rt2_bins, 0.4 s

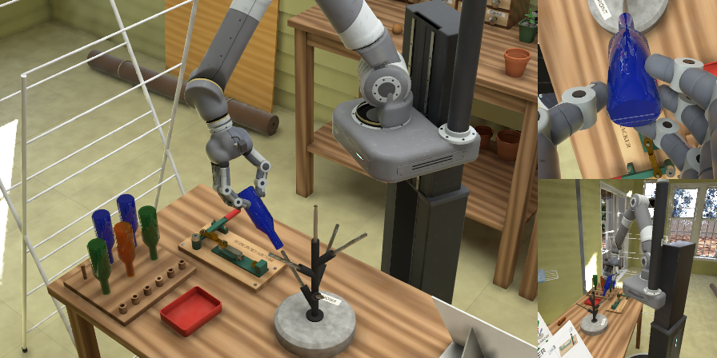R 430 22 290, -20 41 -89, 98 13 -16, 40, tips 0 -27 174, 30 24 177, 0 35 179, -30 16 174. Base. Camera 925 1433 1388, -30 -76 -58, -92 38 -3

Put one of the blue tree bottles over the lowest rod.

0 127 133 123 128 128 128 213 128 128 128 128 128 128 128 128 128 128 128 128 128 128 128
